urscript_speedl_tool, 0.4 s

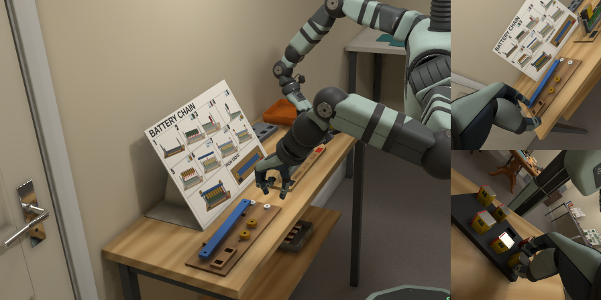R 219 779 1785, -1 100 0, 55 1 -83, 16, tips 12 25 105, 20 53 105, 5 53 106, -8 34 55. L 64 630 1078, 0 100 0, 82 -1 -57, 16, tips 13 -19 105, 13 -60 105, 5 -36 62, -9 -34 55. Base. Camera 1623, -3 43 90, 100 7 0

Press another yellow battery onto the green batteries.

speedl(in_tool([-0.003, 0.001, -0.041, 0.00, 0.00, 0.00]), a=5) # right
rq_move(255) # right
set_thumb([0.011, 0.074, -0.038]) # right
set_index([-0.005, -0.034, -0.015]) # right
set_middle([-0.002, -0.031, -0.020]) # right
set_ring([0.000, 0.000, -0.007]) # right
speedl(in_tool([0.000, 0.000, 0.000, 0.00, 0.00, 0.00]), a=5) # left
rq_move(202) # left
set_thumb([0.000, 0.000, 0.000]) # left
set_index([0.000, 0.000, 0.000]) # left
set_middle([0.000, 0.000, 0.000]) # left
set_ring([0.000, 0.000, 0.000]) # left
set_base([0.000, 0.000, 0.000])
